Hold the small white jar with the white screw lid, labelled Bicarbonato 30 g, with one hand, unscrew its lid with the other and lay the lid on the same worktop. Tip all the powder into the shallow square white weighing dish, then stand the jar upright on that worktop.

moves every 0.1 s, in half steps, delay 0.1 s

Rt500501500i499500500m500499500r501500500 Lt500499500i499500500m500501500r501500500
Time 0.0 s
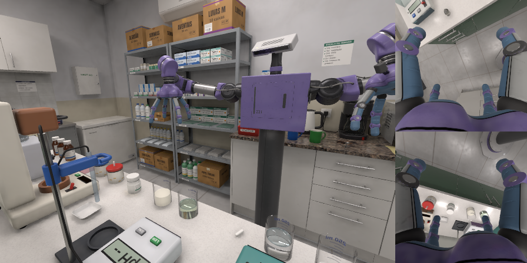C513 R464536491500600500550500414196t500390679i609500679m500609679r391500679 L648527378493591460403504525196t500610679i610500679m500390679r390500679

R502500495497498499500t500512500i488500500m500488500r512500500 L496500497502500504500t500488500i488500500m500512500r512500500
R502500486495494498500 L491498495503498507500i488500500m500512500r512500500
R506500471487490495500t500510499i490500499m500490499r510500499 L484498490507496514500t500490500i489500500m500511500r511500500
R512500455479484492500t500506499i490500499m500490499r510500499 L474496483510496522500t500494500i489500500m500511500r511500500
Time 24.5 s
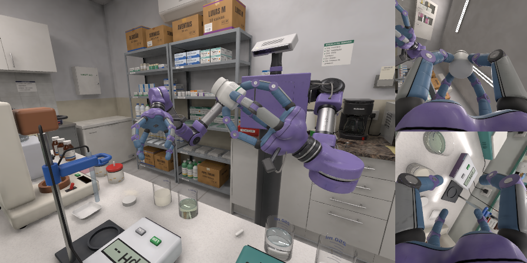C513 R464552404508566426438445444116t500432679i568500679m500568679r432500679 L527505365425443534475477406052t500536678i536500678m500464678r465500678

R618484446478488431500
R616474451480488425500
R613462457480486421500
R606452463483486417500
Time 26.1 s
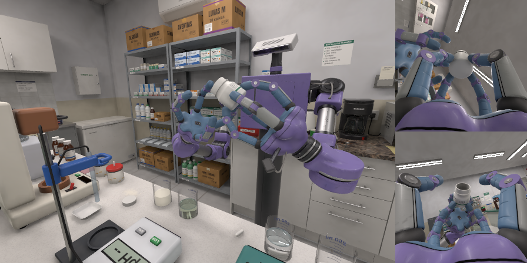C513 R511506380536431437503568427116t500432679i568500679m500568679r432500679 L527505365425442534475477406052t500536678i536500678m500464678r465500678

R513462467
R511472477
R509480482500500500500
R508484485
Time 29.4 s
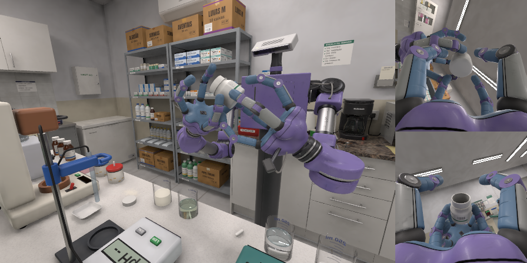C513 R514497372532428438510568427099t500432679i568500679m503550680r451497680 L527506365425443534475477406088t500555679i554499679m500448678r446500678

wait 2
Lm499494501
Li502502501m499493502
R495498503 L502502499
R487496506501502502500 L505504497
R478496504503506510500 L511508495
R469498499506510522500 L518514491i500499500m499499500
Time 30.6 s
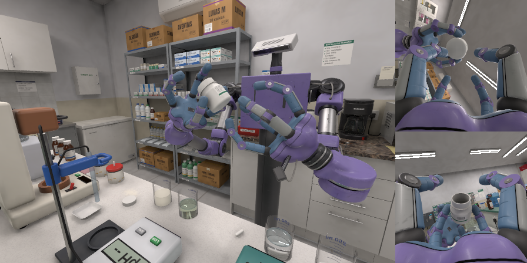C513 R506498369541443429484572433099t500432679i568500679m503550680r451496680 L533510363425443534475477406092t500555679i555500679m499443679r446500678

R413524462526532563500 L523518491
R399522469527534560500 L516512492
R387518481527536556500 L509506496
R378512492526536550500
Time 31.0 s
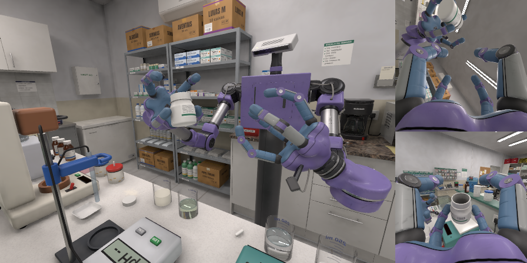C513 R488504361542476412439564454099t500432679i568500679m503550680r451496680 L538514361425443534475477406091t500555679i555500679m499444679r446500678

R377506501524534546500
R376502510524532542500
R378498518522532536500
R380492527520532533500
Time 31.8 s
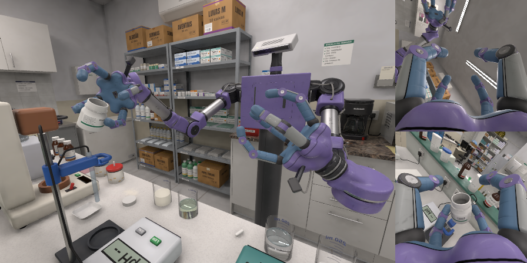C513 R439505366502519402403526503099t500432679i568500679m503550680r451496680 L538514360425443534475477406091t500555679i555500679m499444679r446500678

R396484552519528522500
R404496550519526517500
R421518542520524515500
R437550535520520510500
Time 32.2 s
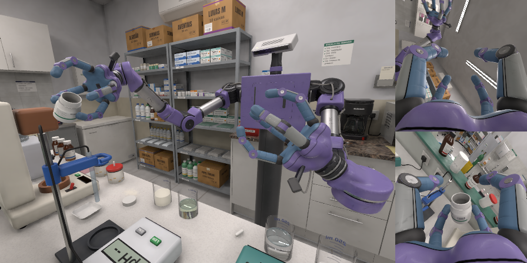C513 R412502378477532408404506526098t500432679i568500679m503550680r451496680 L538514360425443534475477406091t500555679i555500679m499444679r446500678

R456582523523516507500
R467606518526514503500
R474618515528512502500
R479620517528512502500
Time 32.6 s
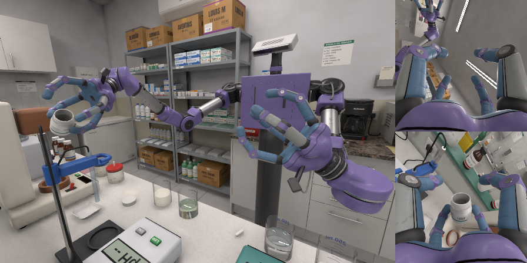C513 R401518384464545418408495538098t500432679i568500679m503550680r451496680 L538514360425443534475477406091t500555679i555500679m499444679r446500678

R483622524528512502500
R483620528529510501500
R482618533529510501500
R485616538529510501500
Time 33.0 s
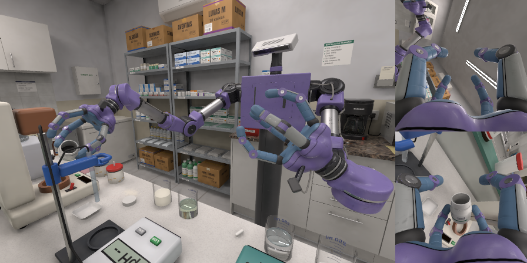C513 R397541389458558430411487543098t500432679i568500679m503550680r451496680 L538514360425442534475477406091t500555679i555500679m499444679r446500678

R489610538528510502500
R491596537525508501500
R494574529521506501500
R497548521514504502500
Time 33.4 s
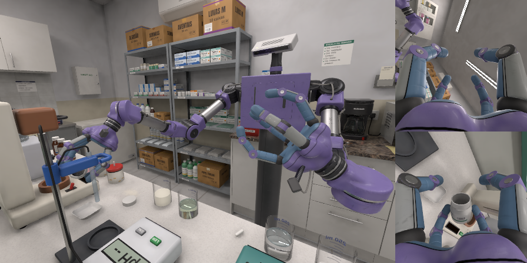C513 R393568398453571448414476545098t500432679i568500679m503550680r451496680 L538514360425443534475477406091t500555679i555500679m499444679r446500678

R499526512509502500500
R501510506
hold
hold
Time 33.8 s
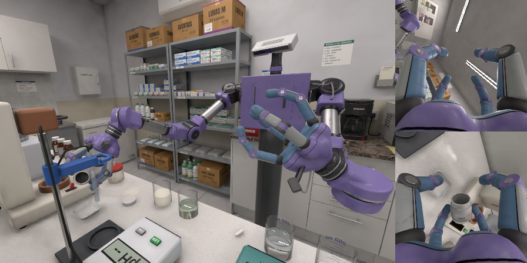C513 R393575401452574454415472544098t500432679i568500679m503550680r451496680 L538514360425443534475477406091t500555679i555500679m499444679r446500678

hold
hold
hold
hold
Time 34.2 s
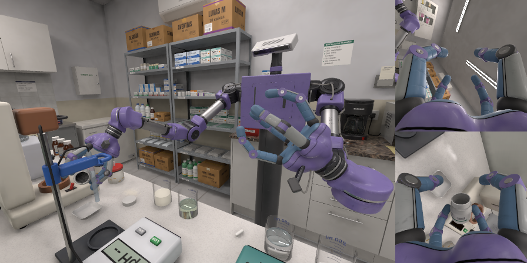C513 R393575402452574454415472544098t500432679i568500679m503550680r451496680 L538514360425443534475477406091t500555679i555500679m499444679r446500678

hold
hold
hold
hold
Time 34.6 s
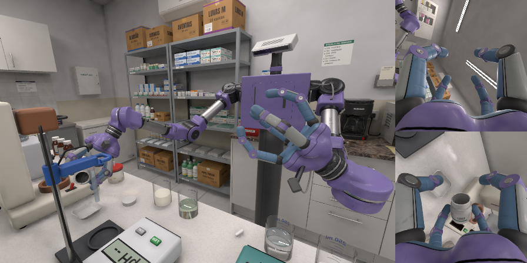C513 R393575402452574454415472544098t500432679i568500679m503550680r451496680 L538514360425442534475477406091t500555679i555500679m499444679r446500678

hold
hold
R495506494518474518500
R489512487533448533500
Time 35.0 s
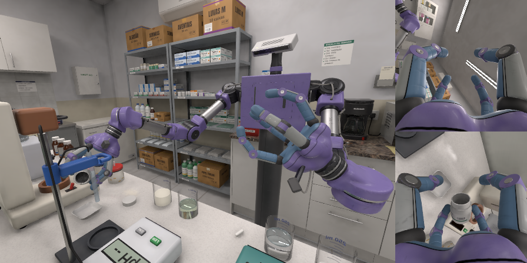C513 R393575402452574454415472544098t500432679i568500679m503550680r451496680 L538514360425442534475477406091t500555679i555500679m499444679r446500678

R490522485540438538500
R496528487540438538500
R500530487538442537500
R500528487533448533500
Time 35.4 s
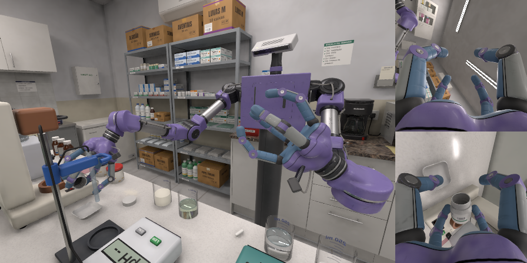C513 R391579399452574454417444497098t500432679i568500679m503550680r451496680 L538514360425442534475477406091t500555679i555500679m499444679r446500678

R501526488531456527500
R502520490525460525500
R505516491523464525500
R504514494518468524500
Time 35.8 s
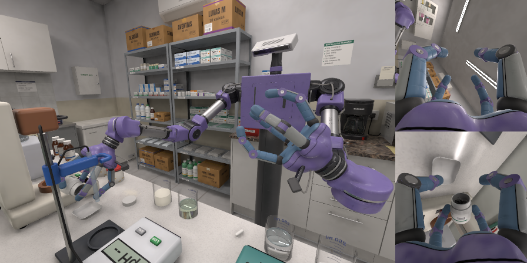C513 R391584396452574454438434458098t500432679i568500679m503550680r451496680 L538514360425442534475477406091t500555679i555500679m499444679r446500678

R505510493515470526500
R506508495513470527500
R507506497513472527500
R507504497513474527500
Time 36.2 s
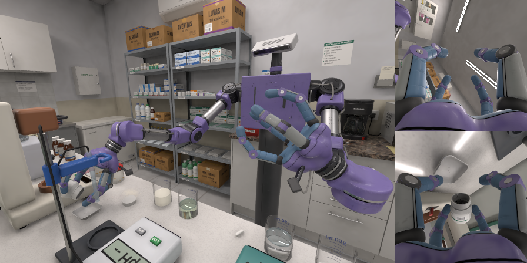C513 R392587395449571451464431438098t500432679i568500679m503550680r451496680 L538514360425442534475477406091t500555679i555500679m499444679r446500678

R507506497511476528500
R507504497512476530500
R505506497509478529500
R505504497506482526500
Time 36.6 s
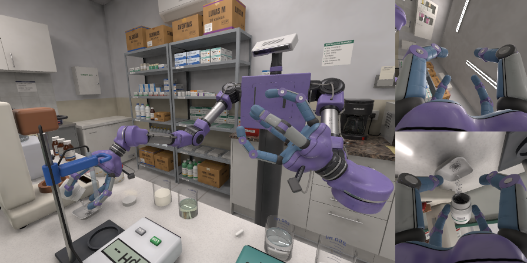C513 R394588394444565448491433427098t500432679i568500679m503550680r451496680 L538514360425443534475477406091t500555679i555500679m499444679r446500678

R504506500505484524500
R505504502503486525500
R505502502500490524500
R505504502497492521500
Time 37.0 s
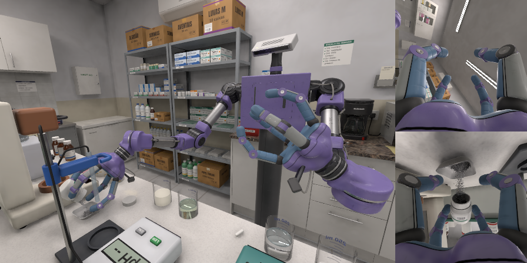C513 R395588394440556443513436424098t500432679i568500679m503550680r451496680 L538514360425443534475477406091t500555679i555500679m499444679r446500678

R504504500495494518500
R503504501492498515500
R503502501491500513500
R502502504492500511500
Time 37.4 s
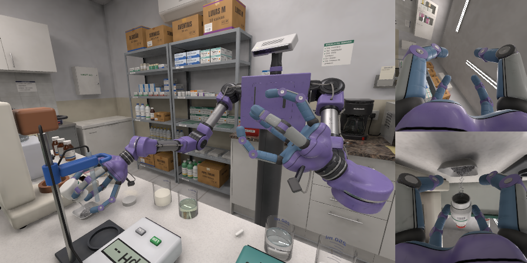C513 R395588394435545439525437427098t500432679i568500679m503550680r451496680 L538514360425443534475477406091t500555679i555500679m499444679r446500678

R501502502491500509500
R501500502493500508500
hold
hold
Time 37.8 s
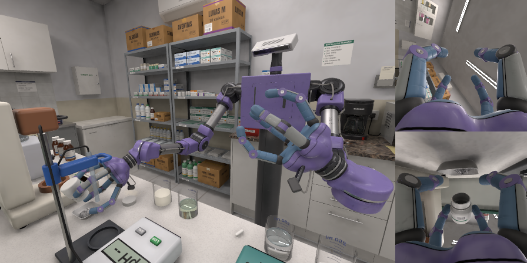C513 R395589394432537436529434430098t500432679i568500679m503550680r451496680 L538514360425443534475477406091t500555679i555500679m499444679r446500678

R500500500
hold
hold
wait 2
R503486501495502494500
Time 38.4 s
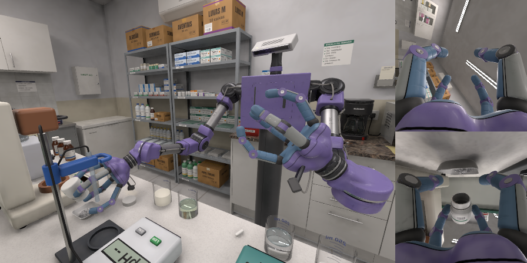C513 R395588394432537436530434431098t500432679i568500679m503550680r451496680 L538514360425443534475477406091t500555679i555500679m499444679r446500678

R504472505486506485500
R511460508474508473500
R516460510463510460500
R525466510456506446500
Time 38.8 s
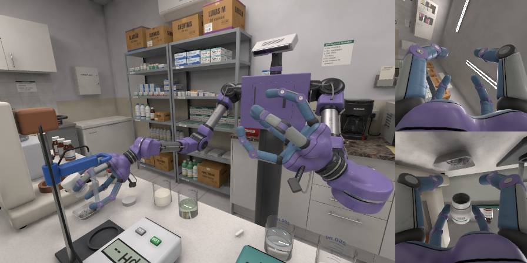C513 R397583395434537435519425437098t500432679i568500679m503550680r451496680 L538514360425442534475477406091t500555679i555500679m499444679r446500678

R533474509451500435500
R537478507448496429500
R538478506449494427500
R542472509451492426500
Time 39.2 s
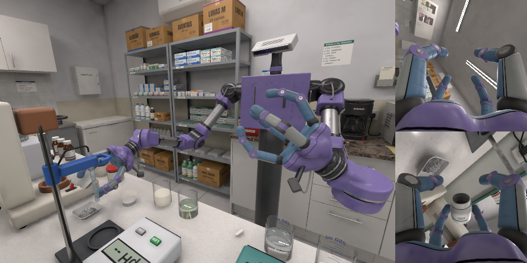C513 R404577396449539423479408467098t500432679i568500679m503550680r451496680 L538514360425443534475477406091t500555679i555500679m499444679r446500678

R545466512454490422500
R550468521458490421500
R553478528461490419500
R557500539468490415500
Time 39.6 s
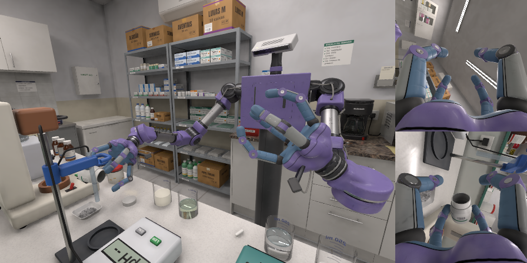C513 R414571398474532409432427494098t500432679i568500679m503550680r451496680 L538514360425443534475477406091t500555679i555500679m499444679r446500678

R557518550476490412500
R557528559481490409500
R558530565482492407500
R552528568486494405500
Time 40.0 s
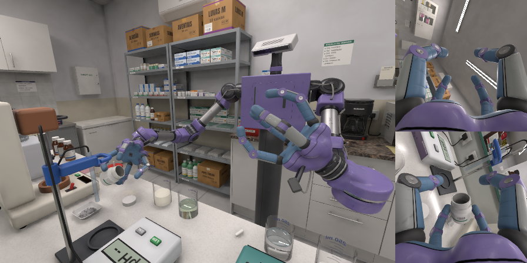C513 R427573408497523403402481499098t500432679i568500679m503550680r451496680 L538514360425443534475477406091t500555679i555500679m499444679r446500678

R545524567488494406500
R536524561492496413500
R526532554494496423500
R516546539495498443500
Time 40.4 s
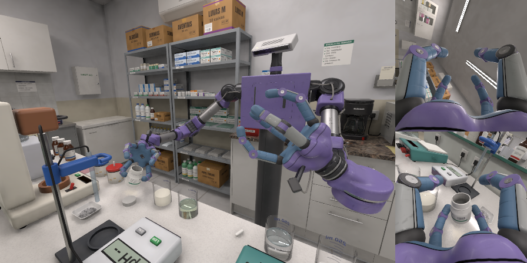C513 R438577421511512401412546496098t500432679i568500679m503550680r451496680 L538514360425443534475477406091t500555679i555500679m499444679r446500678

R508556525495500462500
R505552511498500481500
R504542505
R503530501
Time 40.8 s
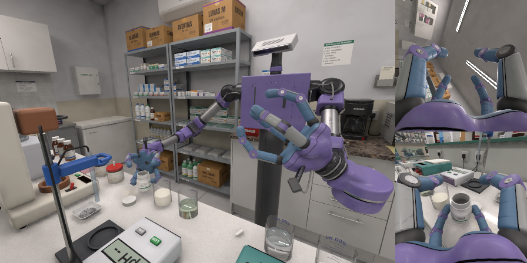C513 R441587427514505401430571493098t500432679i568500679m503550680r451496680 L538514360425443534475477406091t500555679i555500679m499444679r446500678

R500522500
R500514500
R500510500
hold
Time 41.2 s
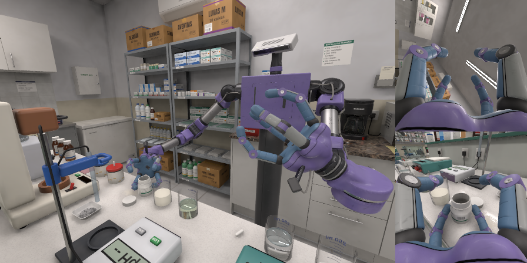C513 R441592427514505401430571493098t500432679i568500679m503550679r452496680 L538514360425442534475477406091t500555679i555500679m499444679r446500678

hold
hold
Rm500511501r489500501
Rm500512502r488500502
Rm500514502r486500502
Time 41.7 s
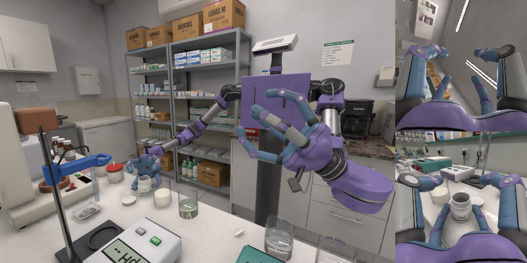C513 R441593427514505401430571493101t500432679i568500679m504553680r448496681 L538514360425442534475477406091t500555679i555500679m499444679r446500678

Rm500512501r489500500
Rm499510500r492500499
Rm498507499r492500499
Rm496505498r494500499
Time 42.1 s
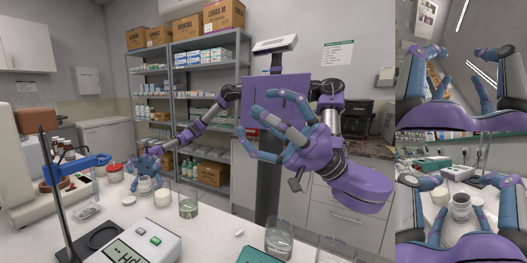C513 R441592427515505401430571493112t500432679i568500679m506563681r435495681 L538514360425442534475477406091t500555679i555500679m499444679r446500678

Rm496505498
Rm495505498
R496506502m496507498r498500499
Rm496508499r499500500
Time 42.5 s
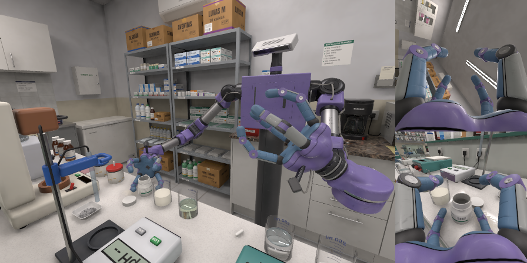C513 R441592427515505401429571493111t500432679i568500679m504563679r430495680 L538514360425442534475477406091t500555679i555500679m499444679r446500678

Rm497511500
Rm498514500
R495504509m500514500r501500500
R492496521m500514500
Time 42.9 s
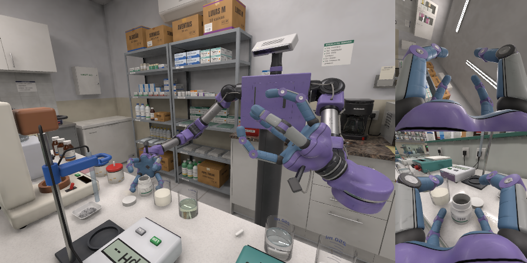C513 R441592427515506401429570493117t500432679i568500679m504569680r429495680 L538514360425442534475477406091t500555679i555500679m499444679r446500678

R489478536501500497500m500513499
R487452546502496499500m500506499
R488428544510492502500m499496500r500501500
R489416536518488505500m497492500r499503499
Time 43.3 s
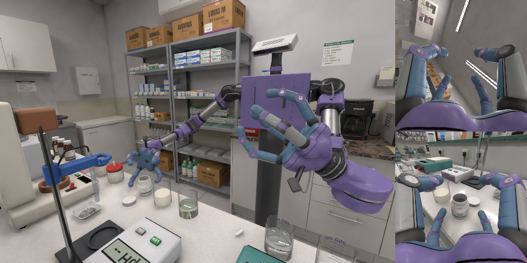C513 R439585435516507402429571494130t500432679i568500679m504581679r430495680 L538514360425443534475477406091t500555679i555500679m499444679r446500678

R492412526522486505500m497492500r498503499
R500416518525486506500r498503499
R503432512523488507500m499498500
R505454506517492503500m499499500
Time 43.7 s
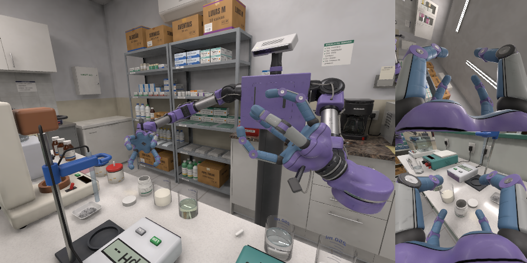C513 R438568440524525406427568499121t500432679i568500679m501573679r428499679 L538514360425443534475477406091t500555679i555500679m499444679r446500678

R504476503510494502500
hold
R500498500
hold
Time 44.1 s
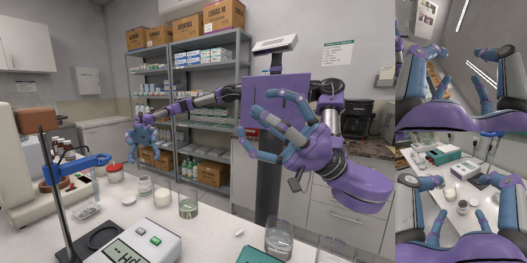C513 R439564441527531409426567501121t500432679i568500679m500573679r428500679 L538514360425442534475477406091t500555679i555500679m499444679r446500678

hold
hold
hold
hold
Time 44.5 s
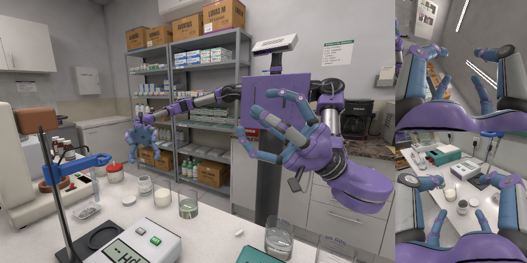C513 R439564441527531409426567501121t500432679i568500679m500573679r428500679 L538514360425442534475477406091t500555679i555500679m499444679r446500678

hold
hold
hold
hold
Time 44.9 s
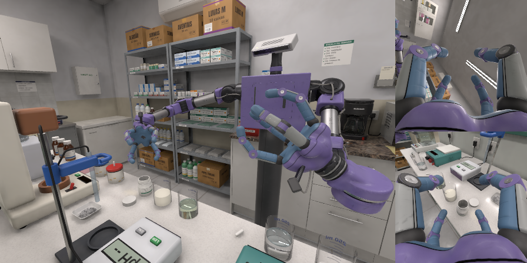C513 R439564441527531409426567501121t500432679i568500679m500573679r428500679 L538514360425442534475477406091t500555679i555500679m499444679r446500678

done
